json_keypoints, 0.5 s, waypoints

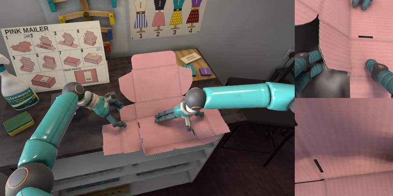R 560 -74 -1, 34 -1 -94, 11 99 2, 126, tips 0 -102 125, 12 103 128, -12 99 131. L 601 173 27, -1 -64 -77, -100 0 1, 68, tips 0 43 146, 12 -42 147, -12 -42 147. Base. Camera 139 172 662, 64 -15 -75, -21 -98 1
{"right": {"points": [519.1, -72.2, 112.2, 552.2, -146.5, -2.3, 567.6, -1.2, 1.1], "thumb": [0.0, -101.9, 125.4], "index": [11.5, 102.7, 128.3], "middle": [-11.5, 98.7, 131.3]}, "left": {"points": [601.7, 250.0, 119.5, 556.5, 173.6, 27.5, 644.6, 173.2, 26.8], "thumb": [0.0, 43.3, 145.6], "index": [11.5, -42.1, 146.6], "middle": [-11.5, -41.9, 146.6]}, "base": [0.0, 0.0, 0.000]}

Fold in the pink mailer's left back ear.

{"right": {"points": [518.5, -69.2, 102.5, 549.8, -145.6, -11.1, 567.5, -0.6, -9.9], "thumb": [0.0, -98.3, 128.5], "index": [11.5, 99.1, 131.1], "middle": [-11.5, 99.3, 131.0]}, "left": {"points": [547.1, 232.7, 135.2, 501.8, 156.0, 43.3, 590.5, 155.7, 42.6], "thumb": [0.0, 42.6, 145.6], "index": [11.5, -42.4, 146.6], "middle": [-11.5, -42.3, 146.7]}, "base": [-0.1, 0.0, 0.000]}
